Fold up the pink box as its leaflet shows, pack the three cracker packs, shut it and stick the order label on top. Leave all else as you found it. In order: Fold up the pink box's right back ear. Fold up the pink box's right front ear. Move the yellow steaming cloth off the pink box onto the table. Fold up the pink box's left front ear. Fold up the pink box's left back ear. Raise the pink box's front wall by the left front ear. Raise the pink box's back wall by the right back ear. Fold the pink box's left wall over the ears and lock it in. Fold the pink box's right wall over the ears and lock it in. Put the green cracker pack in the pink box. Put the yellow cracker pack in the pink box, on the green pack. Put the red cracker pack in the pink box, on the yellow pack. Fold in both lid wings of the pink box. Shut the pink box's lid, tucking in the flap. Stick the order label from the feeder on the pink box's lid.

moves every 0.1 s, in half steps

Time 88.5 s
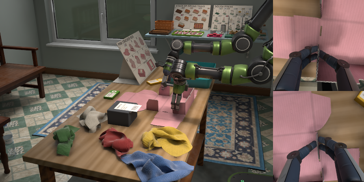C522 R540658658478597510539500592001t500488646i512507647m488507647e633598652 L550663597489599504538500593000t500506642i512492646m488493645e619602548

Rt500520490i500485493m500489494 L507550498
R515558497t500530482i500477487m500481488 L507550498500500497500
Rt500530480i500474485m500478487
Rt500529481
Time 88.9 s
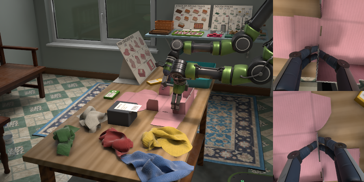C522 R540658658478597510539500592000t500492644i512505646m488506645e633598652 L550663597489599504538500593000t500506642i512492646m488493645e619602548

Rt500528482
hold
R515558497
R512556497
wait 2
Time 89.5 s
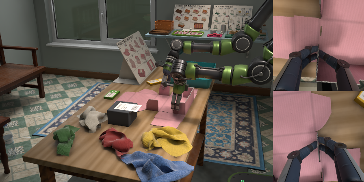C522 R540658658478597510539499592000t500492644i512505646m488506645e633598652 L550663597489599504538500593000t500506642i512492646m488493645e619603547

hold
R517544498502500504500
R521530496510500520500
R526522492516500535500
R530518490517500541500
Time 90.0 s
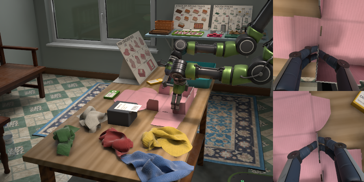C522 R541656657468594514539499592000t500492644i512505646m488506645e640602650 L550663596489599504538500593000t500505642i512492646m488493645e619603547

R527516491516500538500
R522516491514500534500
R518516493512500530500 L506550499
R515514494512498530500
